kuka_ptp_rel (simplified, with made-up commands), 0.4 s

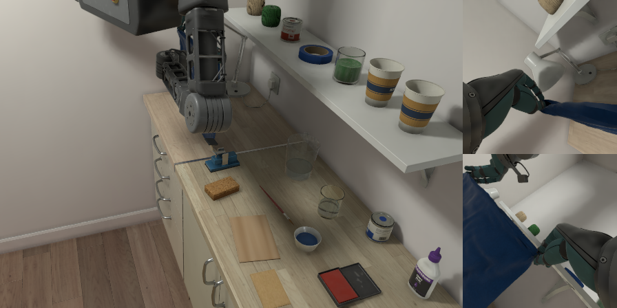R joints -21 31 -66 127 -95 -66 71, 287 -44 392, 79 -13 -60, 61 26 75, 0, tips 15 42 126, 21 53 126, 4 48 126, -12 47 122. L joints 14 56 -49 137 -6 -104 68, 399 292 393, 6 38 -92, -93 -31 -19, 0, tips 17 -47 123, 21 -63 124, 4 -51 125, -13 -53 121. Torso joints 732. Base. Camera -646 -1049 958, 59 57 -57, 72 -69 6

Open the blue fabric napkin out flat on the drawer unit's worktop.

L: PTP_REL {A1 -0.03, A2 -0.03, A3 -0.04, A4 0.02, A5 -0.05, A6 -0.03, A7 0.03}
